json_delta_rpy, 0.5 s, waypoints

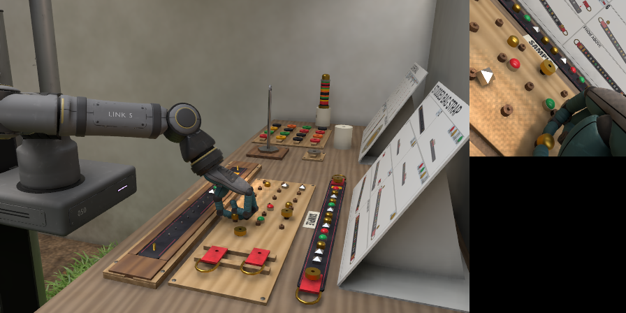R 535 -34 789, 0 0 -100, 100 2 0, 5, tips 15 25 90, 16 49 91, 5 37 60. Base. Camera 778 -741 1140, -32 91 -28, 94 33 1

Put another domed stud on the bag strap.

{"arm": {"position": {"x": -2.6, "y": 2.2, "z": 9.0}, "rotation": {"roll": 0.0, "pitch": 0.2, "yaw": -0.5}, "grip": 0.01, "thumb": {"thumb_x": -0.1, "thumb_y": 3.9, "thumb_z": -0.6}, "index": {"index_x": -0.5, "index_y": -4.1, "index_z": -0.8}, "middle": {"middle_x": 0.0, "middle_y": 0.0, "middle_z": -3.2}}, "base": {"forward": 0.6, "left": 0.6, "turn_left": 0.0}}
